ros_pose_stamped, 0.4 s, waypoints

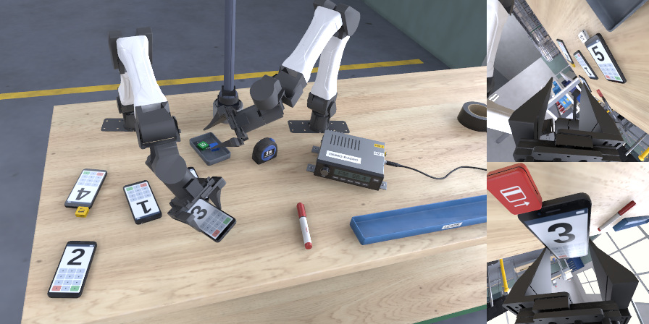R 509 -65 74, 28 63 -73, -68 66 31, 67. L 282 -55 125, 11 -90 -42, 65 39 -66, 50. Camera 1097 -57 765, -74 8 -66, 6 100 6
right_pose: {position: {x: 0.5086, y: -0.0649, z: 0.0736}, orientation: {x: -0.314, y: 0.875, z: 0.266, w: 0.255}}
right_gripper: {position: 0.0671}
left_pose: {position: {x: 0.2822, y: -0.0552, z: 0.1252}, orientation: {x: 0.264, y: 0.800, z: -0.487, w: 0.231}}
left_gripper: {position: 0.0500}

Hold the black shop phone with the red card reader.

right_pose: {position: {x: 0.5161, y: -0.1193, z: 0.1145}, orientation: {x: -0.189, y: 0.836, z: 0.441, w: 0.265}}
right_gripper: {position: 0.0573}
left_pose: {position: {x: 0.3428, y: -0.0905, z: 0.1170}, orientation: {x: 0.135, y: 0.746, z: -0.606, w: 0.242}}
